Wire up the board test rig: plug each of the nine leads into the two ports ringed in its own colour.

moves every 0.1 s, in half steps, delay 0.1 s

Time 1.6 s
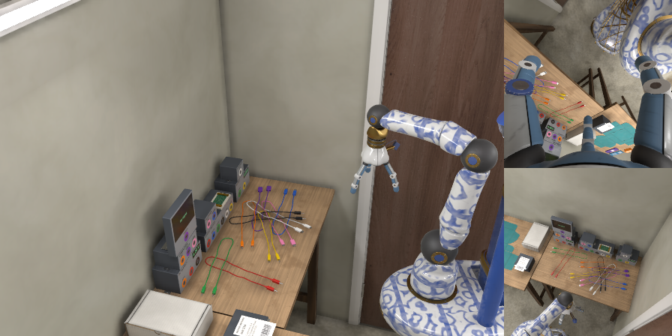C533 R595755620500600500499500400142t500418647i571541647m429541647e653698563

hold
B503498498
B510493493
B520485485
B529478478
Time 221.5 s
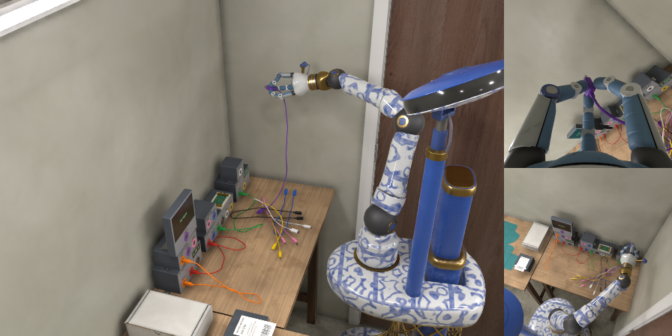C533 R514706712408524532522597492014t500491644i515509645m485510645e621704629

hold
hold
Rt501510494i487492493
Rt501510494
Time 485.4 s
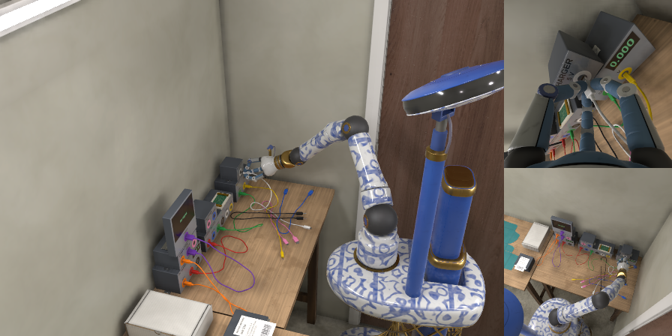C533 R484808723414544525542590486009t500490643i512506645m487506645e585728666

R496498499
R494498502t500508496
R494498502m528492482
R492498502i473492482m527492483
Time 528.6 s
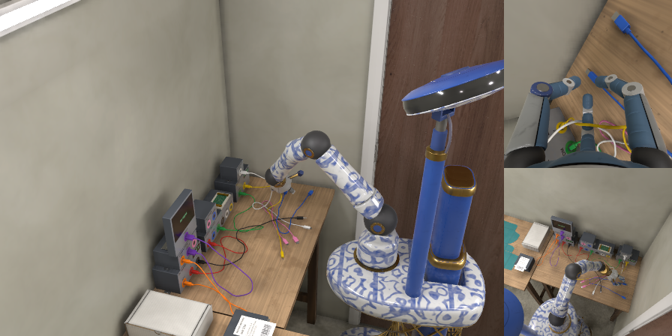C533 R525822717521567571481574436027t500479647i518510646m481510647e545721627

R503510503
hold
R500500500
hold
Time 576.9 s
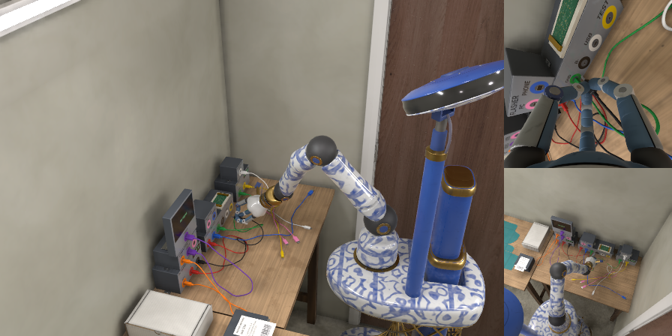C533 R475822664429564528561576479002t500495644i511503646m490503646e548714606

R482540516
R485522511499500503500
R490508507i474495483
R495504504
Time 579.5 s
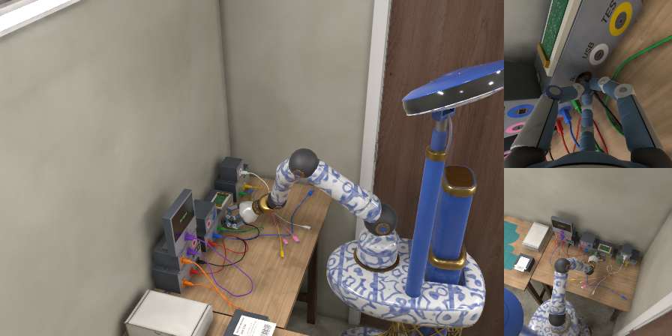C533 R465829670422557527554582482002t500496644i511504646m490504646e534728610

R492500502
R492500502
R492500502
Rt500501500
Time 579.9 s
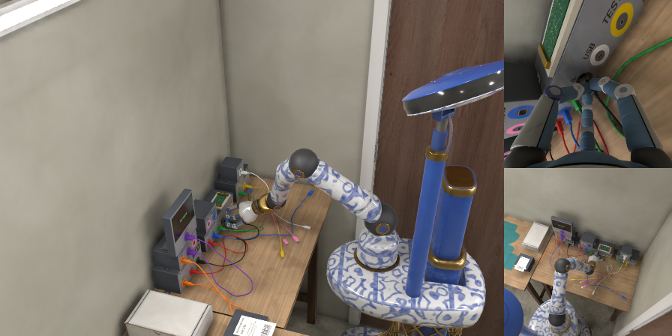C533 R464829670422557527554582481002t500496643i511504646m490504645e534728610

R492500502500500500500
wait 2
Rt500503499i469490477m531490477
R496502501t500506497i471489479m529489479
Rt500502499i489496495m511496495
R498502501t500499500i500501500m500501500
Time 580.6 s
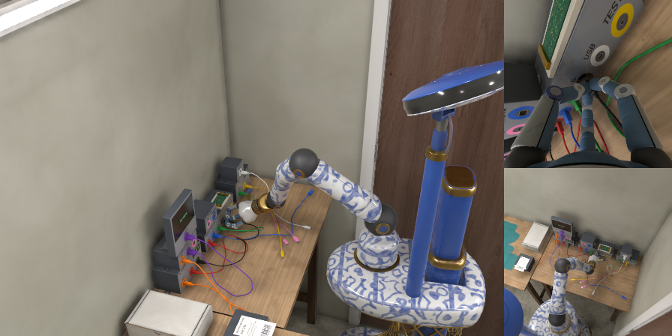C533 R464829670423557527554582481001t500497644i511504646m490504645e534728610

Rt500498500i501501500m499501500
Rt500497500i501501500m499501500
Rt500497500i501501499m498501499
Rt500492501i504503500m496503500
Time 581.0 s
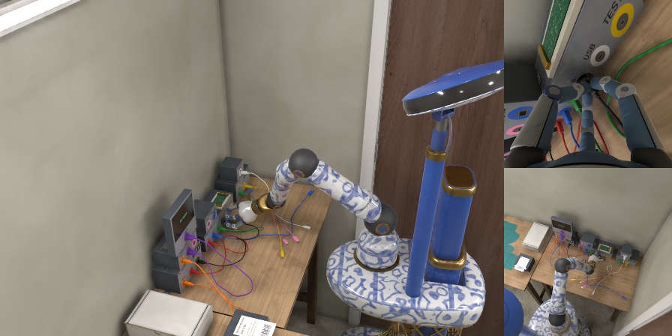C533 R464829670422557527554582481006t500495643i513505646m488506646e534728610

Rt500491502i504504500m495504500
Rt500491502
Ri500502501m499501501
Rt500497501
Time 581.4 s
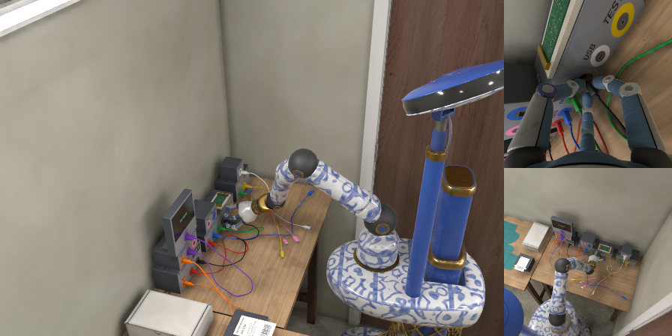C533 R464829670422557527554582481018t500486645i516509646m484509646e534728610

Ri499500500
Rt500499501m501500500
R505502496502500506500
R513504494504500511500
R515506495504500513500
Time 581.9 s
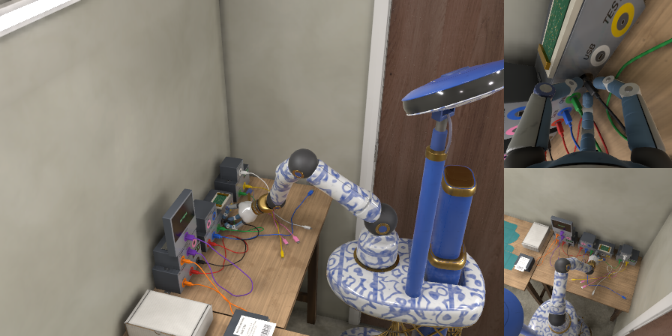C533 R464830670422556527553583482020t500482647i515509646m484509647e534728610

R516506497504500513500
R516506497504500513500
R517508495504500513500t500503500i498499500m502499500
R515506495505500515500t500504498i495497498m505497498
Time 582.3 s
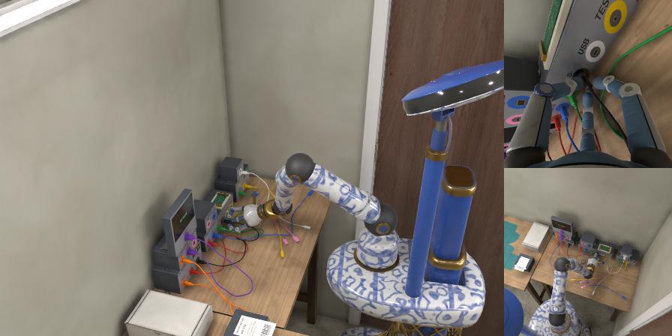C533 R468831669417547529545588484020t500482647i515509646m484509647e531732609

R515506495504500513500t500514493i483490490m518490490
R510504499503500510500t500502499i498499499m502499499
Rt500509496i490494494m511494494
Rt500495503i504503503m496503503
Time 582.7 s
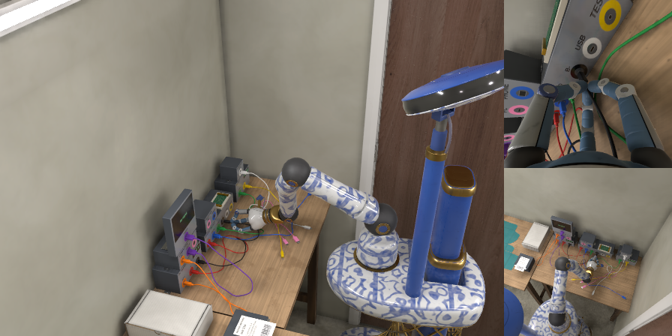C533 R470832668413539530537592487002t500490643i508504643m492504643e528736609

Rt500503499i494497498m506497498
Rt500514492i481489487m519490487
Rt500527481i468482470m532482470
Rt500528479i466481467m534482466
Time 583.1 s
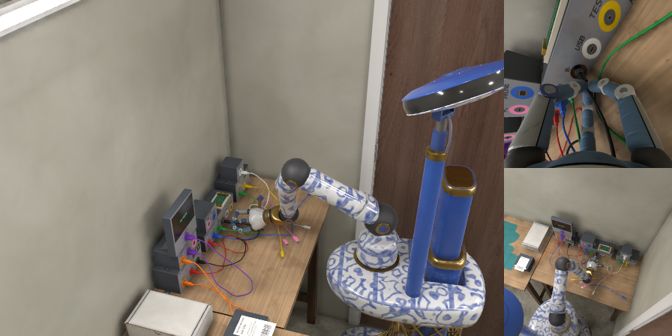C533 R470832668413539530537592487002t500490644i508503643m493503644e528736609

Rt500528479
hold
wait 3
R500498500
R498496501
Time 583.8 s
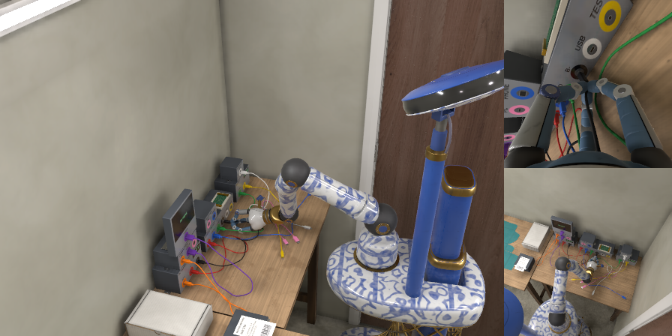C533 R470832668413539530536592487000t500492643i507502643m493502643e528736609

R492496502
R489496504t500526480
R487498504m533482467
R482498504
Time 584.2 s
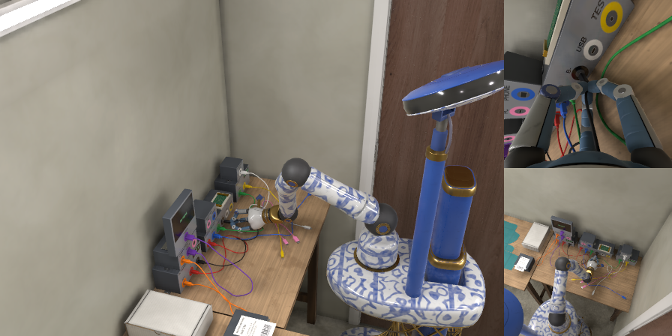C533 R469831668413539530537592487000t500493643i507503643m493503643e528736609

R478500505
R477498507
R479498507
R476496510
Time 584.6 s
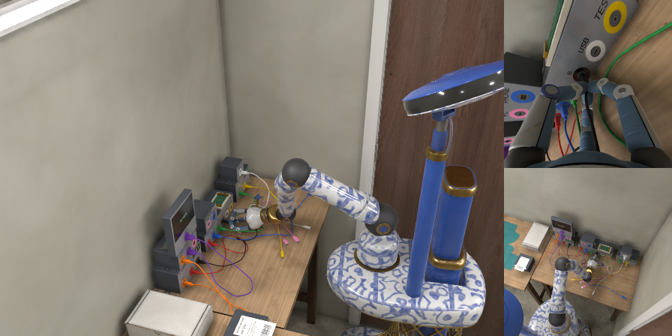C533 R468831668413539530537592487000t500494642i507503642m493503642e528736609

Rm533482468
Rt500524482
Ri468482469
hold
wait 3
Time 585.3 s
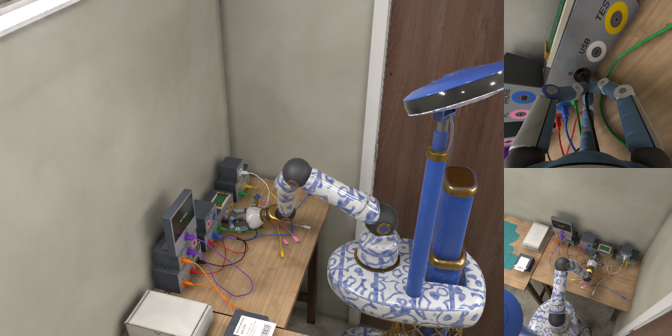C533 R468831669413539530537592487000t500495642i507504642m494504642e528736609

R483498507t500521485i470483474m530483473
R487498506t500508495i484491489m516491489
R489498506t500493503i502502502m498502502
R491498505t500487504i510506504m490506504
R493496504t500485505i511507505m488507505
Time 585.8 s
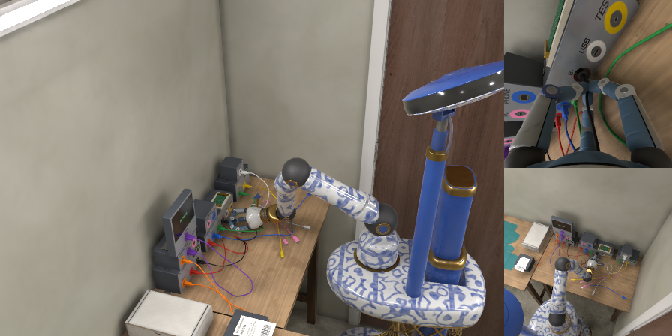C533 R468831668413539530537592487000t500493642i508504643m493504642e528736609

R496494501t500487504i510507504m487506505
R506486498t500496501i504503502m491504504
R513474496i500500501m499501501
R513464496t500502500i499499500m502499500
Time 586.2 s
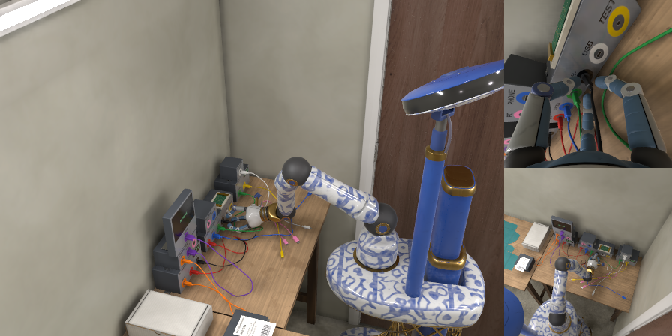C533 R468829669413539530537592487027t500479647i518511647m481511648e529735609

R513458494
R517452493t500501500
R522446491
R531448484
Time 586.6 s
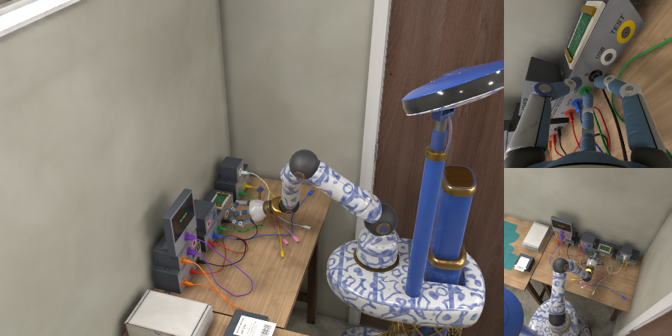C533 R471819667413539530537592487023t500481647i517510647m483510647e534727607

R537456471499498496500
R536466455496486480500
R531474446490472463500
R525480446489464451500
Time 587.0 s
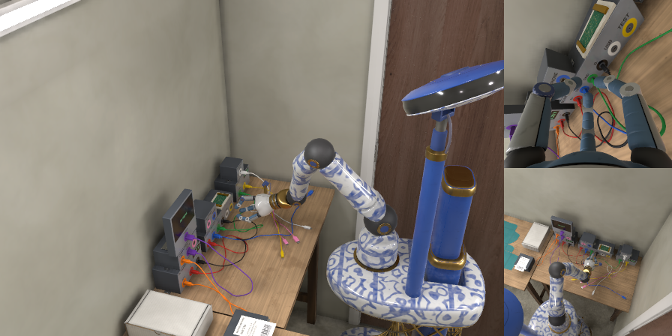C533 R478811659415547524545588488023t500481647i517510647m483510647e546715604

R519486454492462448500
R517490461496460449500
R517492467501458451500
R519496469504456453500
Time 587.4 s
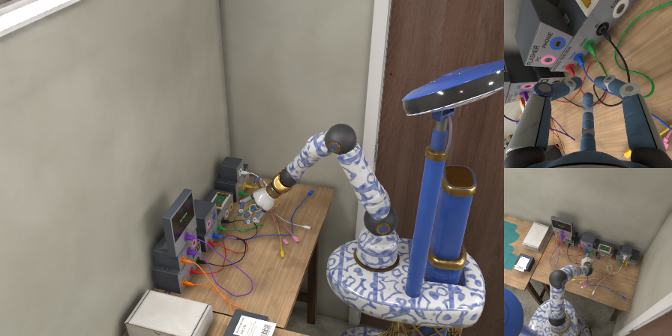C533 R483810649433575500575567500023t500481647i517510647m483510647e563705607

R521500468506456454500
R528502470509452457500
R533502471510448465500
R537504471510444474500
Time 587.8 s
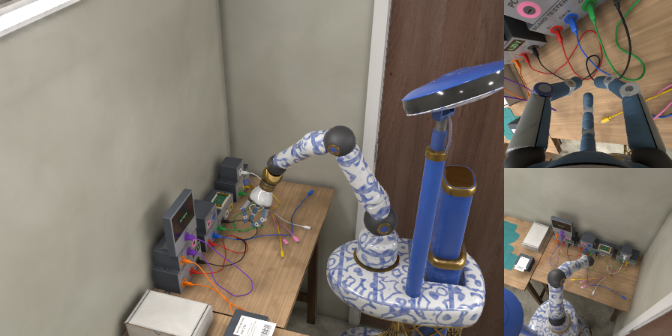C533 R489810642461591487586541530023t500481647i517510647m483510647e562705605

R540504473509442482500
R542506474502438493500
R545506482496438501500
R544508488488442508500
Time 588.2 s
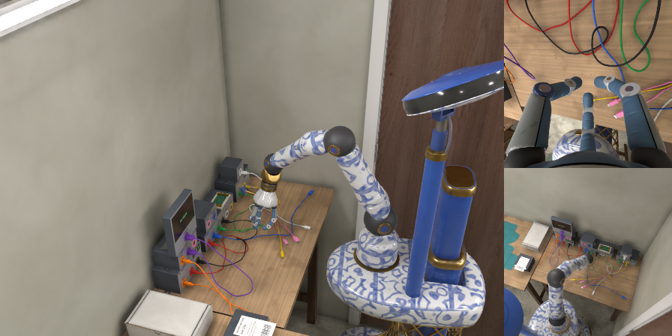C533 R498811636477595478569532565023t500481647i517510647m483510647e562705605

R546508492481442512500
R546510498473444515500
R545512503469448514500
R544516505464450511500e452538555
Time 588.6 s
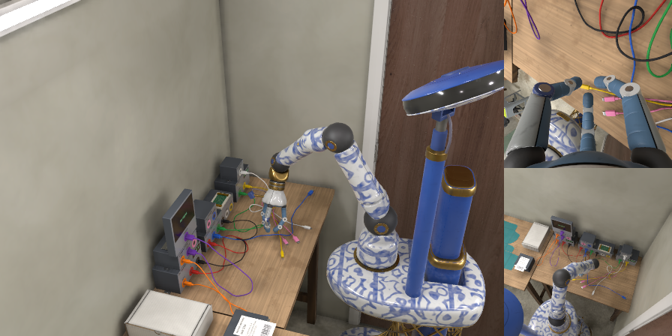C533 R507813634482588457535547581023t500481647i517510647m483510647e561706612

R542518506463452510500e445548557
R535522506464456507500
R530524503470462503500
R522528497477472501500
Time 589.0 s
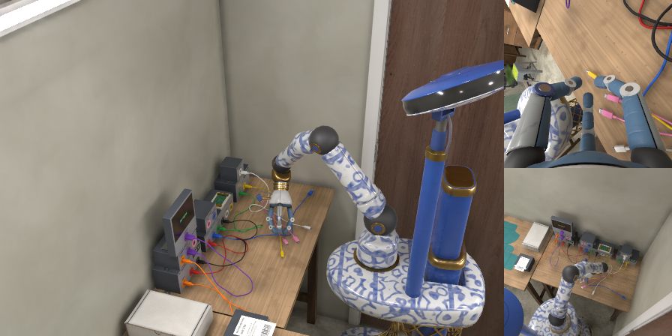C533 R516816634495574432505568573023t500481647i517510647m483510647e552715623

R517532493485482499500
R510528493491490499500
R505520494
R501512497
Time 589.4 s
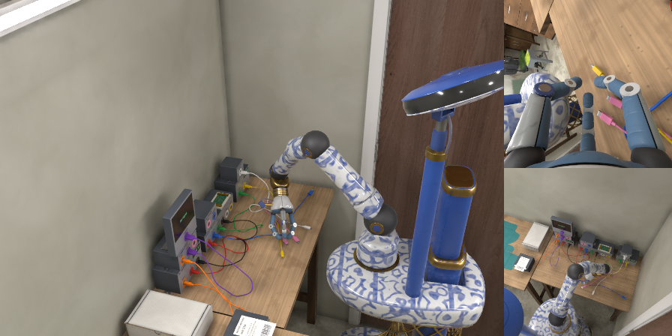C533 R519822633504566425497575566023t500481647i517510647m483510647e546722630

hold
hold
hold
R496514487
